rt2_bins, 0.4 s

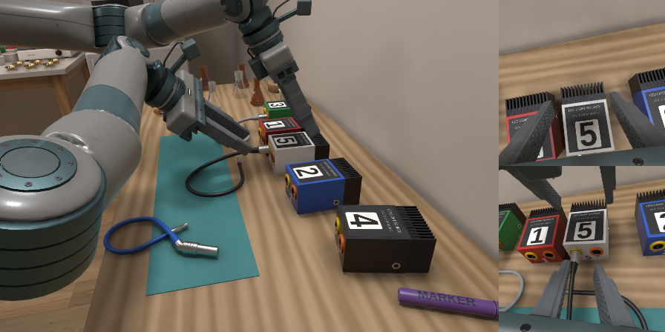R 701 155 72, 72 19 -67, -5 -94 -33, 34. L 830 156 98, 43 -3 -90, -6 -100 0, 83. Camera 609 -478 353, 14 87 -47, 98 -18 -5

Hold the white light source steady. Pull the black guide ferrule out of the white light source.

0 127 133 127 128 128 128 190 128 127 128 128 128 128 90
